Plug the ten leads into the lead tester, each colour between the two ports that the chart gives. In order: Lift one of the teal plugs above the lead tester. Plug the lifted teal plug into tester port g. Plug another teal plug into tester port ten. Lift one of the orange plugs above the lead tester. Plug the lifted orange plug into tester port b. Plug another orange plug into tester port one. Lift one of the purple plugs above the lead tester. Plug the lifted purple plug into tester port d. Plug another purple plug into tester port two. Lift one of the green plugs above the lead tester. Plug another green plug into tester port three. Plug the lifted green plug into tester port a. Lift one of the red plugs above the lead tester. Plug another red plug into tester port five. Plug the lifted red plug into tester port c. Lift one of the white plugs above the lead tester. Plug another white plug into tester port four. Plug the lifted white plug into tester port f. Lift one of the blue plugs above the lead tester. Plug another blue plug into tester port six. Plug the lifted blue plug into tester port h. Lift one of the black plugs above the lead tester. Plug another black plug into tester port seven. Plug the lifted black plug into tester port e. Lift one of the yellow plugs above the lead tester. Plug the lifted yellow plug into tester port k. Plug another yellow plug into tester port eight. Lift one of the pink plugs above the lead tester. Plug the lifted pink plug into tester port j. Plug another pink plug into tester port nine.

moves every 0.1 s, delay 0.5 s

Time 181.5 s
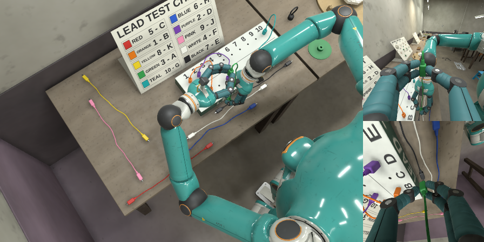C572 R543810377468593482538496408008t500484646i512512647m488507647e628748422 L534743370574514565566500425009t500512644i512486646m488486647e509784279

R499496502t500510496 L497504500500499500500
R497490505500500499500 L494508500500496499500
R495483509500500498500 L490514500500493500500
R492477513500500497500e493483500 L486520499500491500500
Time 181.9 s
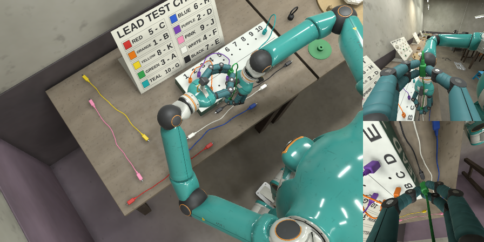C572 R543810377468593482538496408002t500488645i512512647m488504645e628748422 L534743370574514565566500425009t500512644i512486646m488486647e509784279

R491473515500501496500 L483524499500489500500
R489475518501501495500 L481527499500488500500e509519482
R486483523501501495500 L480527499499487500500e510518482
R483491528500501495500 L480528499499487500500
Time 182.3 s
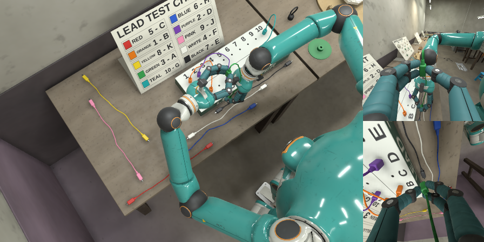C572 R542807379468593482538495408002t500488645i512512647m488504645e628747422 L532745370572514568569500428009t500512644i512486646m488486647e509786278

R482496531500501495500 L480528500500487501500
R481496533500501495500 L482528501500488501500
R482496534501501495500 L485531500499489500500
R484497533501501496500i500486494m500498499 L487533500500490500500
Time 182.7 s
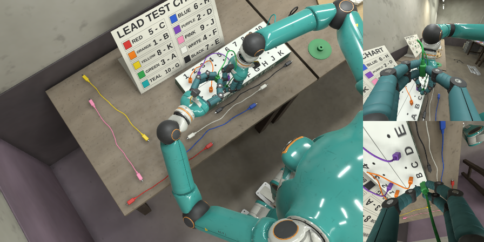C572 R538797386474595483537494407002t500488645i512512647m488504645e624740421 L525756370559514579580500440009t500512644i512486646m488486647e512793270

R485500531501501496500t500512495i500485493m500497499 L488534500500491500500
R487506526501501496500t500511495 L489534500500491500500
R491518516 L490534500499491500500
R495527508501500499500t500510496m500498499 L491533500499491500500
